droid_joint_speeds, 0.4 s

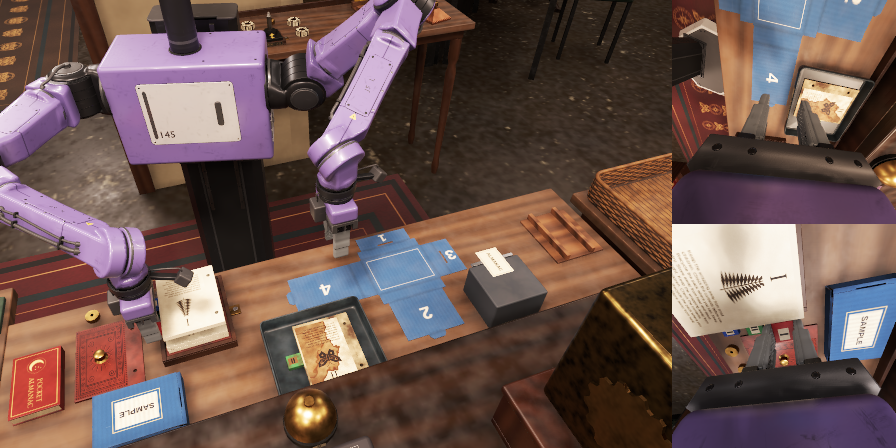R joints 92 25 81 87 62 99 -74, 527 -62 79, 0 0 -100, 96 27 0, 27. L joints 165 43 11 122 -33 -72 -22, 420 293 173, 0 0 -100, 97 26 0, 40. Torso joints 707. Base. Camera 1093 242 869, -72 5 -69, 7 100 0

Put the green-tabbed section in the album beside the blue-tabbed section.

[-0.05, -0.01, -0.01, -0.01, -0.02, -0.05, 0.02, 1.00, 0.00, 0.00, 0.00, 0.00, 0.00, 0.00, 0.00, 0.57, 0.000, 0.000, 0.000, 0.000]
